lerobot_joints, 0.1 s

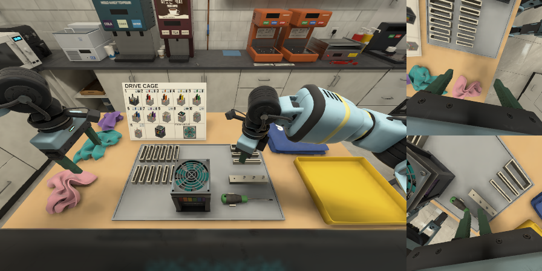R joints 93 37 -81 115 -95 96 20, 397 -138 190, 0 1 -100, 83 -55 0, 17. L joints 136 70 -121 122 -80 86 -42, 366 347 245, 0 1 -100, -100 1 0, 93. Torso joints 502. Base. Head 0 46. Camera 115 0 588, 69 0 -72, 0 -100 0
{"right_j1.pos": 93.0, "right_j2.pos": 37.4, "right_j3.pos": -81.2, "right_j4.pos": 115.1, "right_j5.pos": -94.6, "right_j6.pos": 95.7, "right_j7.pos": 20.3, "right_grip.pos": 15, "left_j1.pos": 136.4, "left_j2.pos": 69.7, "left_j3.pos": -121.4, "left_j4.pos": 121.8, "left_j5.pos": -79.5, "left_j6.pos": 86.0, "left_j7.pos": -42.0, "left_grip.pos": 85, "t1.pos": 501.8, "forward.pos": 0.0, "left.pos": 0.0, "turn_left.pos": 0.0, "pan.pos": 0.1, "tilt.pos": 46.0}

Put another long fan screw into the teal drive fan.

{"right_j1.pos": 92.0, "right_j2.pos": 40.6, "right_j3.pos": -84.6, "right_j4.pos": 116.0, "right_j5.pos": -97.3, "right_j6.pos": 91.7, "right_j7.pos": -8.1, "right_grip.pos": 15, "left_j1.pos": 136.7, "left_j2.pos": 69.9, "left_j3.pos": -121.3, "left_j4.pos": 122.0, "left_j5.pos": -79.5, "left_j6.pos": 86.2, "left_j7.pos": -42.0, "left_grip.pos": 85, "t1.pos": 500.7, "forward.pos": 0.0, "left.pos": 0.0, "turn_left.pos": 0.0, "pan.pos": 0.2, "tilt.pos": 46.0}
